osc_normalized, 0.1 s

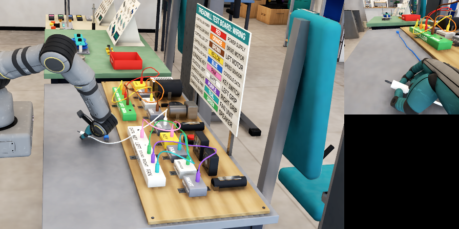R 350 132 814, -59 39 -71, 55 84 0, 1, tips 14 28 90, 15 48 92, 6 37 53. Base. Camera 242 -1388 1542, 26 89 -38, 97 -25 7

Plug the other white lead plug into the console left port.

[-0.001, 0.001, 0.032, 0.000, 0.000, 0.000, 1.00, 0.000, 0.000, 0.000, 0.000, 0.000, 0.000, 0.000, 0.000, 0.000, 0.000, 0.000, 0.000]
